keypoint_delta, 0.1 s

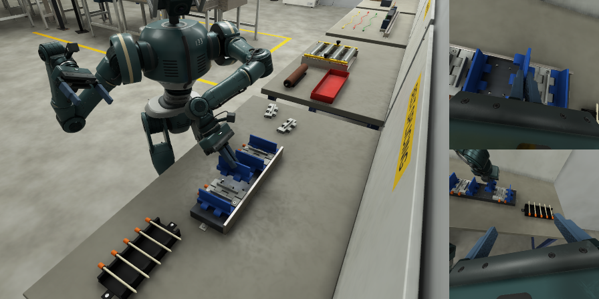R -389 401 733, 68 48 -56, -38 -42 -82, 110. L 37 576 652, 56 75 -34, -52 0 -85, 6. Base. Camera 707, 1 62 78, 100 -1 0

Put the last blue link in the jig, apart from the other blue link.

R500500500 L500522500503500505497500496 B500500500
